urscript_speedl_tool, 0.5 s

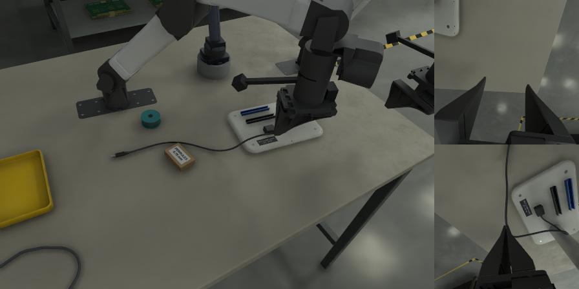R 159 460 471, 5 100 0, -9 1 100, 2. L 457 438 572, 1 100 4, 92 -2 40, 75. Camera 557, 5 73 68, 100 -7 0

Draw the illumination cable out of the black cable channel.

speedl(in_tool([0.017, -0.124, 0.121, -0.04, 0.07, 0.13]), a=5) # right
rq_move(255) # right
speedl(in_tool([0.000, 0.000, 0.000, 0.00, 0.00, 0.00]), a=5) # left
rq_move(0) # left
